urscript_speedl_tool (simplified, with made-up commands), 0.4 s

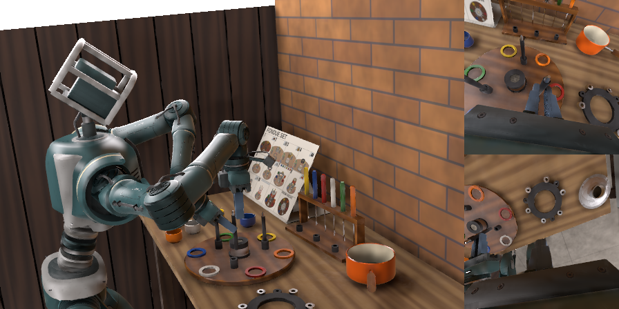R -24 531 1355, -1 100 -1, 18 -1 -98, 0. L -55 655 1568, 65 72 24, 35 0 -94, 11. Base. Camera 803, -2 27 96, 100 8 0

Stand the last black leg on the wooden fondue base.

right: speedl(in_tool([0.000, 0.000, 0.000, 0.00, 0.00, 0.00]), a=5)
right: rq_move(255)
left: speedl(in_tool([-0.009, 0.001, 0.010, 0.00, 0.00, 0.00]), a=5)
left: rq_move(255)
set_base([0.000, 0.000, 0.000])
